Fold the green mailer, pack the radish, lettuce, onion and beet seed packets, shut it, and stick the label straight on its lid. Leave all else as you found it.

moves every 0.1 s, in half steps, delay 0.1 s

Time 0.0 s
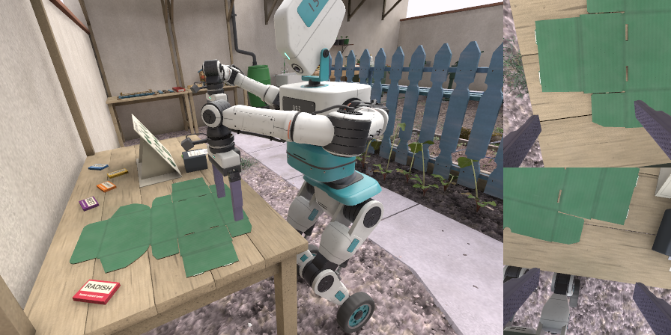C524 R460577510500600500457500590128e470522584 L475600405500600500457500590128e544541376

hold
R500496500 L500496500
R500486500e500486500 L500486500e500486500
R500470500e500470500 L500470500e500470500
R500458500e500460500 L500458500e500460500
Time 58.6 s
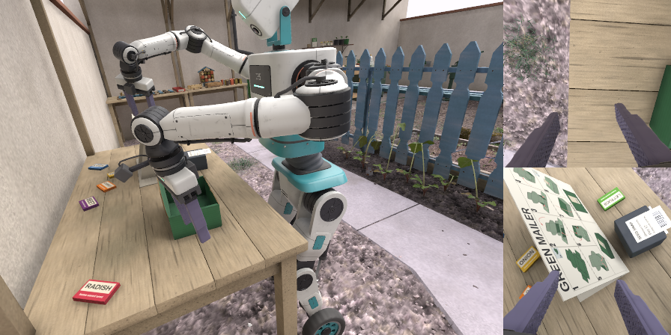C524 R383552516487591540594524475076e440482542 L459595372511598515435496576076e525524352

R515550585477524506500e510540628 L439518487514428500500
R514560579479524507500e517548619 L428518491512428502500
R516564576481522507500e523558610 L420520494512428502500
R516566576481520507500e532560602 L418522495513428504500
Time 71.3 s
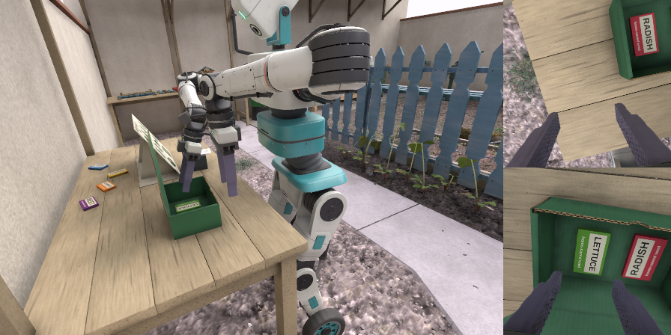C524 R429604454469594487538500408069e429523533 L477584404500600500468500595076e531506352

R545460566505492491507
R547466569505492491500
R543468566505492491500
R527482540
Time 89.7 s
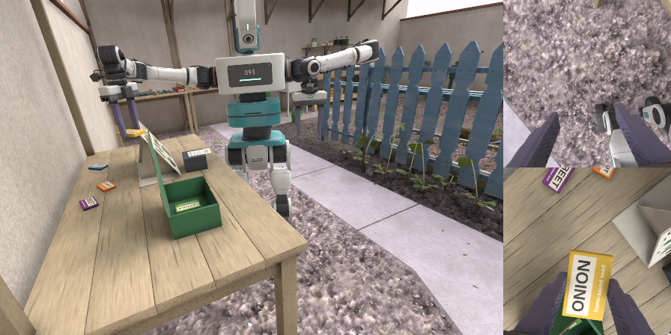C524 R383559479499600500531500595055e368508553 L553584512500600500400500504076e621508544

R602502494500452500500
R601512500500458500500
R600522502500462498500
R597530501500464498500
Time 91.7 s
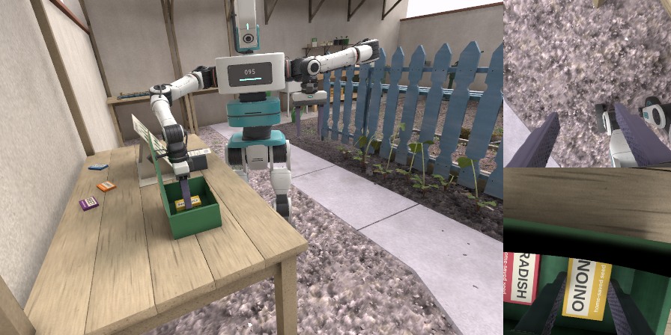C524 R429624453500600500463500593055e401534519 L553584512500600500400500504076e621507544

hold
hold
hold
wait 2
R500454500
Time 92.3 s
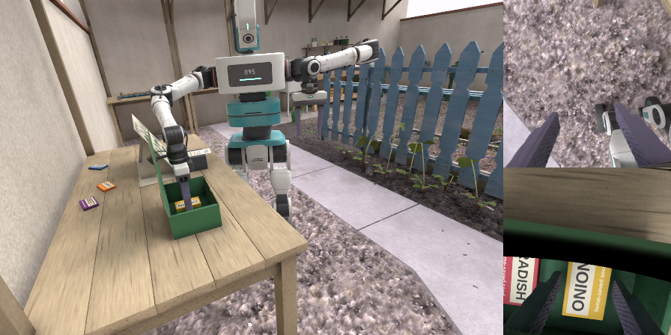C524 R429624453500600500463500593069e402534519 L553584512500600500400500504076e621507544

R500408502500500500503
R499390506496500501500
R498396514494498501509e462438518 Le500502500
R496400525486498504500
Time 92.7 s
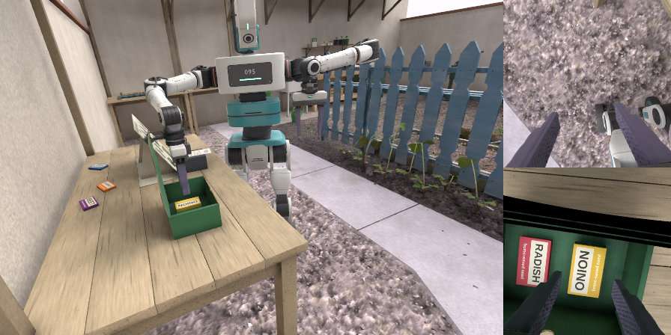C524 R429603454499600497462503592071e395522522 L553584512500600500400500504076e621508544

R494406539481496505513
R493408548479492505500
R489408548481486505504
R484410551489474506500
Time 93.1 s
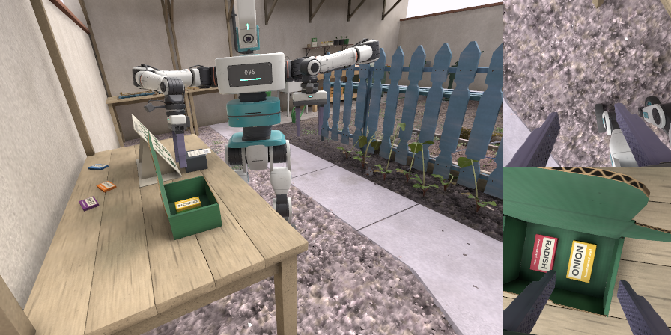C524 R428584462496598482457515589089e384514531 L553584512500600500400500504076e621508544

R476414554497462509500
R468420556506450509500
R458424555514440510500
R437440550516438512500
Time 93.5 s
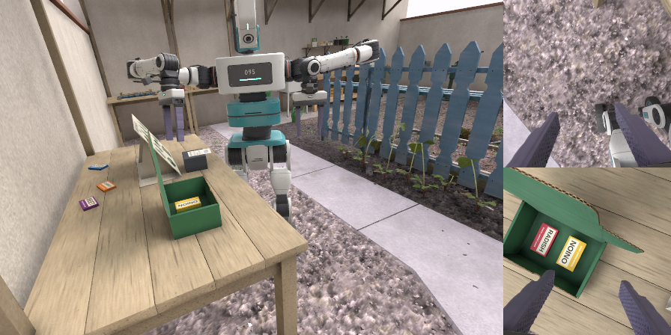C524 R421565474496598479431513571088e374508543 L553584512500600500400500504076e621508544

R417462541516446514504e476494540
R404492523512468512500e476502540
R399520504504490510506
R399538492499504506500
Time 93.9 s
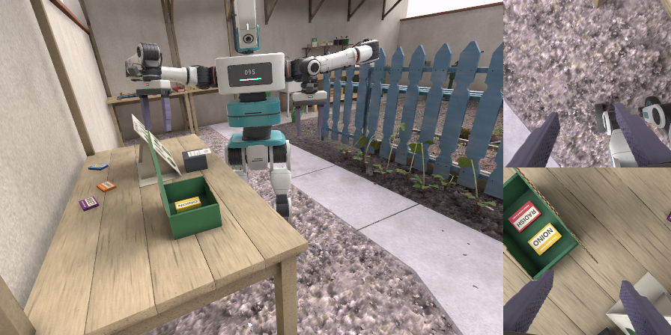C524 R400561481493599486411500546094e367508554 L553584512500600500400500504076e621508544

R401546487497514505500
R402550485495518505500
R404550485493516507504
R404548485493516507500
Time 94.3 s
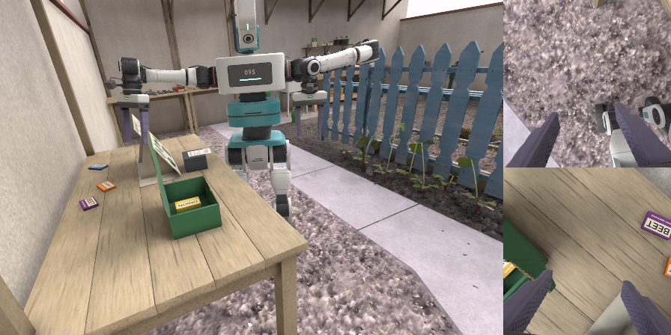C524 R378571478488598484417499555098e363514560 L553584512500600500400500504076e621508544

R406548482493516505500
R406548482493516505500
R404548485493518505505e497510507
R404550485493516505500e499508504
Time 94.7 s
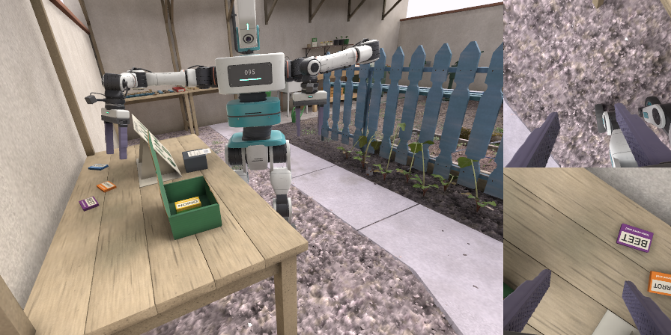C524 R360581475483597482423499564104e362517562 L553584512500600500400500504076e621508544

R406550484493516505500e501510496
R409554486493514505500
R413558487493512505504
R418566491495508505500
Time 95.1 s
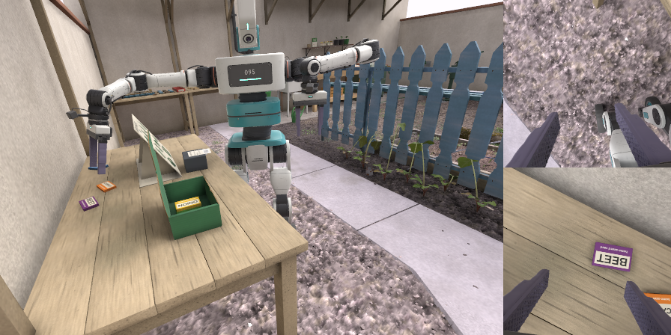C524 R337594472477595479432500573107e363520560 L553584512500600500400500504076e621508544

R424572494496504503503
R429576497496500503500
R439574498
R465548497
